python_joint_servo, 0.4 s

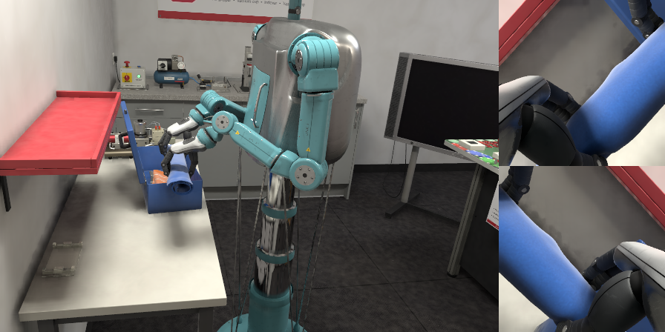R joints -5 10 -34 125 -16 -74 27, 365 -86 239, 17 3 -99, 98 13 17, 42, tips 15 16 124, 20 74 126, 4 73 125. L joints -4 9 -35 125 -17 -73 28, 366 79 238, 18 -3 -98, -97 14 -18, 40, tips 15 -15 125, 21 -71 126, 4 -69 125. Torso joints 579. Base. Camera 466 1308 768, -24 -90 -37, -97 23 6
right.servo_j([-0.083, 0.169, -0.586, 2.189, -0.279, -1.289, 0.479])
right.gripper.move(0.042)
right.move_thumb(0.015, 0.016, 0.124)
right.move_index(0.020, 0.074, 0.126)
right.move_middle(0.004, 0.073, 0.125)
left.servo_j([-0.078, 0.163, -0.607, 2.174, -0.295, -1.273, 0.485])
left.gripper.move(0.040)
left.move_thumb(0.015, -0.015, 0.125)
left.move_index(0.021, -0.071, 0.126)
left.move_middle(0.004, -0.069, 0.125)
torso.move(0.579)
base.move(0.000, 0.000, 0.000)

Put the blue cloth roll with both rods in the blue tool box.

right.servo_j([-0.083, 0.170, -0.586, 2.195, -0.275, -1.293, 0.476])
right.gripper.move(0.027)
right.move_thumb(0.017, 0.039, 0.119)
right.move_index(0.020, 0.059, 0.122)
right.move_middle(0.005, 0.065, 0.123)
left.servo_j([-0.078, 0.161, -0.611, 2.179, -0.296, -1.278, 0.483])
left.gripper.move(0.025)
left.move_thumb(0.017, -0.036, 0.121)
left.move_index(0.021, -0.058, 0.123)
left.move_middle(0.004, -0.062, 0.123)
base.move(-0.002, -0.015, 0.003)
